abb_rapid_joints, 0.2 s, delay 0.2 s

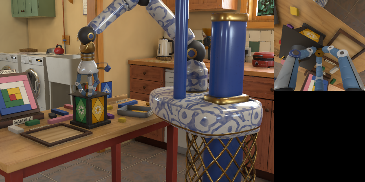R joints -46 36 37 101 -33 54 -12, 216 441 161, 9 -3 -100, -35 93 -6, 20, tips 0 -18 146, 16 8 146, -16 9 146. Torso joints 573. Base. Camera -1143 913 441, 87 -46 -19, -46 -89 0
MoveAbsJ [-46.2,36.2,36.5,101.2,-33.0,53.9,-12.3], vmax, fine, tool0;
g_MoveTo 19.8;
Set_thumb [0.0,-18.1,146.0];
Set_index [15.8,8.2,145.6];
Set_middle [-15.5,8.6,145.9];
Set_torso [573.3];
Set_base [0.0,0.0,0.0];

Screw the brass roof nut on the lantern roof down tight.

MoveAbsJ [-55.1,33.6,24.4,100.8,-24.8,51.5,32.5], vmax, fine, tool0;
g_MoveTo 5.1;
Set_thumb [0.0,-9.8,142.1];
Set_index [5.5,3.1,140.9];
Set_middle [-4.6,2.1,140.1];
